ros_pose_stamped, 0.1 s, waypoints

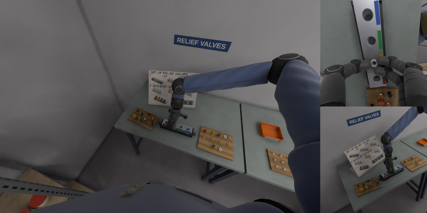R 617 -39 52, 0 0 -100, -91 42 0, 8, tips 0 -17 159, 15 16 161, -15 11 160. Base. Camera 134 4 829, 63 8 -77, 12 -99 0
pose: {position: {x: 0.6165, y: -0.0391, z: 0.0517}, orientation: {x: -0.539, y: 0.842, z: -0.001, w: 0.002}}
gripper: {position: 0.0077}
thumb: {thumb_x: 0.0000, thumb_y: -0.0171, thumb_z: 0.1587}
index: {index_x: 0.0152, index_y: 0.0157, index_z: 0.1608}
middle: {middle_x: -0.0152, middle_y: 0.0106, middle_z: 0.1595}
base: {forward: 0.0000, left: 0.0000, turn_left: 0.000}

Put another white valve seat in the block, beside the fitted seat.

pose: {position: {x: 0.6172, y: -0.0386, z: 0.0490}, orientation: {x: -0.539, y: 0.842, z: -0.003, w: 0.006}}
gripper: {position: 0.0044}
thumb: {thumb_x: 0.0000, thumb_y: -0.0154, thumb_z: 0.1576}
index: {index_x: 0.0152, index_y: 0.0127, index_z: 0.1593}
middle: {middle_x: -0.0152, middle_y: 0.0109, middle_z: 0.1598}
base: {forward: -0.0001, left: -0.0001, turn_left: 0.000}
